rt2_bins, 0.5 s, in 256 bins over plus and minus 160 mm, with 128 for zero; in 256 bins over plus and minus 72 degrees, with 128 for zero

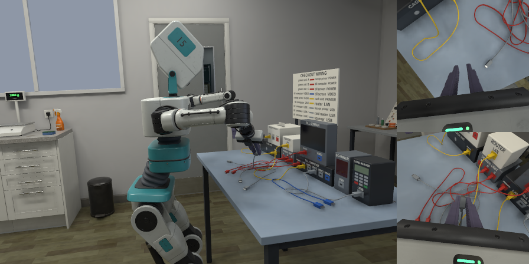R 480 56 112, 36 61 -70, 86 -51 0, 16. L 410 383 143, 10 -3 -99, -20 -98 0, 22. Base. Camera 192 -1325 444, -1 99 -15, 100 0 -5

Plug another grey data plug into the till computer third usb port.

0 187 48 131 128 128 89 255 128 128 128 128 128 128 212 128 128 128
